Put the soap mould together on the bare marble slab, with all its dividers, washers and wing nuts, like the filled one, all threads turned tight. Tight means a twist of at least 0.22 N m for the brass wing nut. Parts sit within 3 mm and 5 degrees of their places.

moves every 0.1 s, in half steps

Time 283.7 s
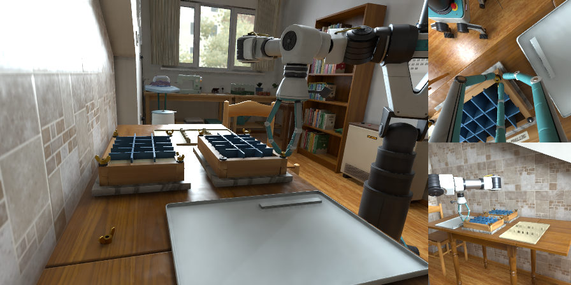C515 R556550418500600501419500442019t500483701i514508700m489511699e538473507

R500498498498542500500
hold
hold
Rt500503498m494492501
Rt500505497m491488502
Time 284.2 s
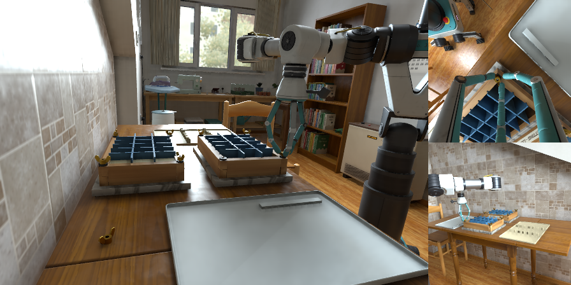C515 R555550418500600500410500457020t500482700i514508700m490512699e538472508

R504498497498486500500t500507496m488485502
R508498498498454500500t500511496m486486503
R510496500500430500500t500515496m484488502
R510494500500426500500t500519496m483488501
R509488502500444500500
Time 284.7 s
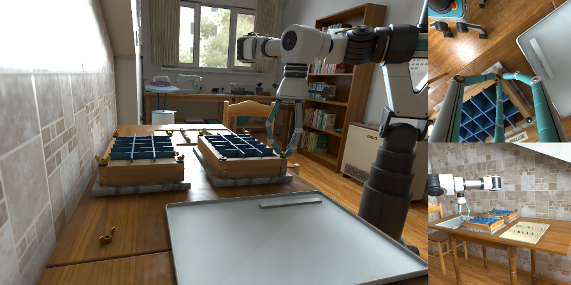C515 R556550417500600500423500436020t500483699i514508700m486508701e538473507

R504480501500468500500
R502470502
R500460500
R500460500
R500474502t500493501m510500496
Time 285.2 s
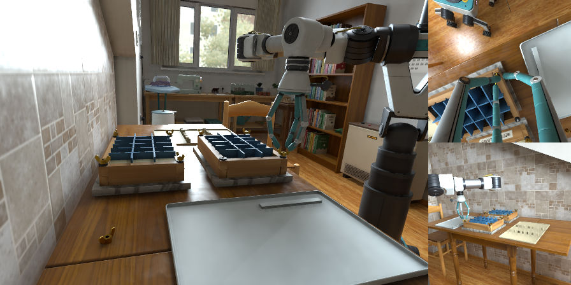C515 R556545417500600500437499422016t500499696i514508700m473499701e538472508

Rm515509497
Rt500488503m511508498
hold
Rm499500501
R498498502
R477498505
